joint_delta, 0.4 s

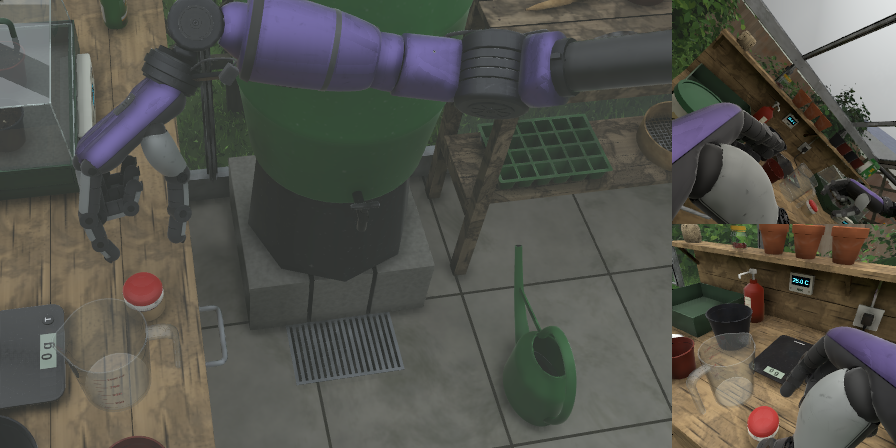R joints 46 32 -8 55 70 -74 -16, 933 -514 1007, -9 52 -85, 97 22 4, 47, tips 26 31 217, 27 133 219, 11 76 130, -17 70 116, -38 69 104. L joints 7 40 -34 119 47 -10 75, 650 78 1117, 13 -99 -6, -99 -13 -3, 168, tips 26 18 216, 37 -182 218, 7 -183 219, -22 -184 213, -49 -181 180. Torso joints 630. Camera 867 296 2096, -17 -58 -80, -98 19 7

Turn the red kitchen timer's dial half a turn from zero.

R518487486478458515522501t500500500m500500500r499500500l500500500 L505504493497505507500500
